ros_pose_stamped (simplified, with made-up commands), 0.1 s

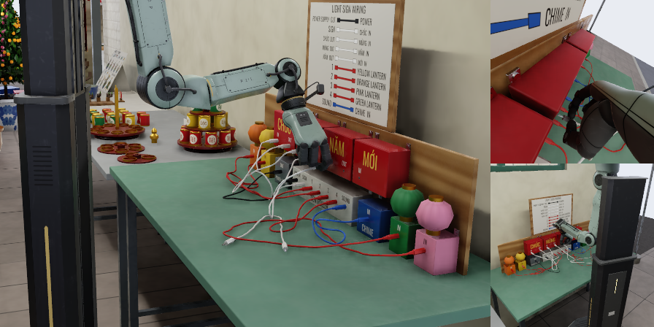R 520 109 123, 10 22 -97, 33 -93 -18, 0, tips 24 43 129, 30 65 131, 8 55 74, -14 53 66. Base. Camera 313 -1598 546, 1 97 -23, 100 -1 2
pose: {position: {x: 0.5200, y: 0.1089, z: 0.1234}, orientation: {x: -0.980, y: -0.161, z: -0.065, w: 0.101}}
gripper: {position: 0.0000}
thumb: {thumb_x: 0.0236, thumb_y: 0.0433, thumb_z: 0.1291}
index: {index_x: 0.0302, index_y: 0.0649, index_z: 0.1313}
middle: {middle_x: 0.0083, middle_y: 0.0545, middle_z: 0.0743}
ring: {ring_x: -0.0140, ring_y: 0.0526, ring_z: 0.0660}
base: {forward: 0.0000, left: 0.0000, turn_left: 0.000}

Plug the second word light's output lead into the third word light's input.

pose: {position: {x: 0.5204, y: 0.1079, z: 0.1211}, orientation: {x: -0.975, y: -0.174, z: -0.090, w: 0.104}}
gripper: {position: 0.0001}
thumb: {thumb_x: 0.0244, thumb_y: 0.0542, thumb_z: 0.1234}
index: {index_x: 0.0273, index_y: 0.0540, index_z: 0.1241}
middle: {middle_x: 0.0083, middle_y: 0.0547, middle_z: 0.0743}
ring: {ring_x: -0.0139, ring_y: 0.0526, ring_z: 0.0658}
base: {forward: -0.0001, left: 0.0000, turn_left: 0.000}
